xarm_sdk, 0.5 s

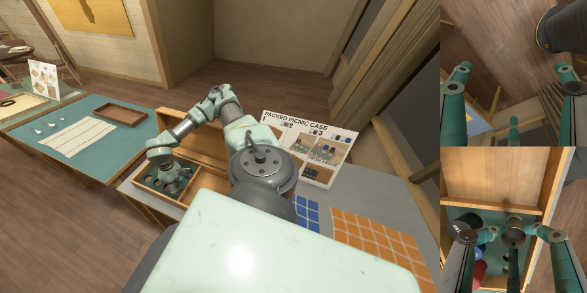R 371 -304 885, 0 -1 -100, 40 91 -1, 37, tips 0 -27 146, 23 13 146, -22 13 146. L 124 598 1196, 0 0 -100, 0 -100 0, 142, tips 0 82 147, 71 -41 147, -71 -41 147. Base. Head -67 46. Camera 57 -74 1480, 27 -64 -72, -92 -39 0
right.set_servo_cartesian([371.3, -303.6, 885.5, -179.2, 0.0, 156.2])
right.set_gripper_position(220)
right.move_thumb(0.0, -26.7, 146.3)
right.move_index(23.4, 13.3, 146.2)
right.move_middle(-22.1, 12.5, 146.3)
left.set_servo_cartesian([123.9, 598.3, 1195.8, 179.9, 0.1, 0.0])
left.set_gripper_position(850)
left.move_thumb(0.0, 82.0, 146.6)
left.move_index(71.1, -41.1, 146.5)
left.move_middle(-71.1, -41.0, 146.5)
base.move(0.0, 0.0, 0.0)
head.move(-66.8, 45.8)

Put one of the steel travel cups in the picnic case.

right.set_servo_cartesian([370.7, -304.3, 856.7, -179.3, 0.1, 156.2])
right.set_gripper_position(132)
right.move_thumb(0.0, -16.7, 142.9)
right.move_index(11.2, 5.6, 141.1)
right.move_middle(-8.2, 4.6, 140.2)
left.set_servo_cartesian([123.3, 598.2, 1195.9, 179.9, 0.1, 0.0])
base.move(-0.2, 0.0, 0.0)
head.move(-66.7, 45.7)
